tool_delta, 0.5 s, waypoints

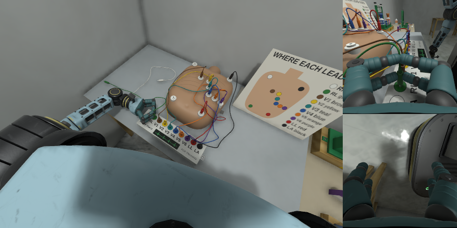R 240 931 -257, -1 100 -4, -96 0 28, 112, tips 19 -66 131, 19 66 131, -19 66 131, -19 -66 131. L -68 488 257, 91 7 -41, -41 3 -91, 0, tips 19 5 108, 19 -5 108, -19 -10 107, -19 11 107. Base. Head 20 62. Camera 1359, 0 88 47, 100 0 0

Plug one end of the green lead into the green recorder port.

R500500500500500500500t500500500i500500500m500500500r500500500 L488500499500500500500t500491493i500514488m500514490r500486490 B500500500 E499500
